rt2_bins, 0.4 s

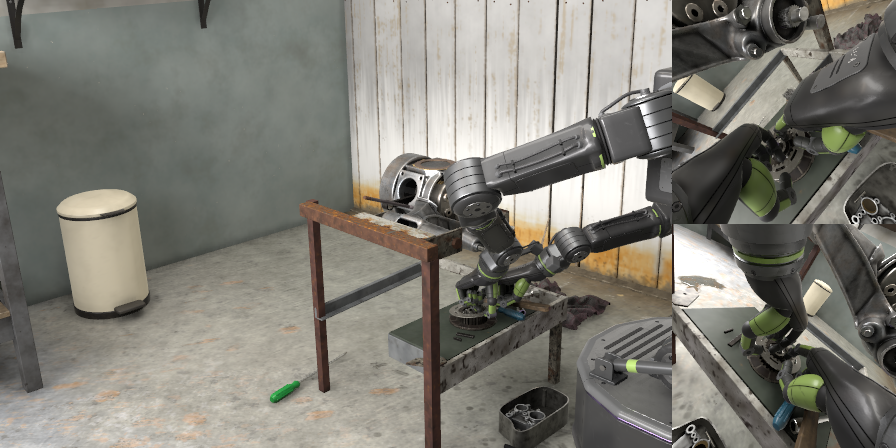R 444 95 258, 9 20 -98, 90 41 17, 0, tips 33 78 95, 29 113 117, 5 40 64, -10 37 59, -22 37 55. L 459 165 268, -6 2 -100, -97 22 7, 8, tips 17 -31 106, 18 -62 109, 6 -45 63, -10 -43 56, -22 -42 51. Camera -632 1402 1060, 75 -57 -32, -62 -78 -5

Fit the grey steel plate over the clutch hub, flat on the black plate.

0 128 128 128 128 128 128 255 128 128 128 128 128 128 128 128 128 128 128 128 128 128 128 127 128 127 128 128 128 255 128 128 128 128 128 128 128 128 128 128 128 128 128 128 128
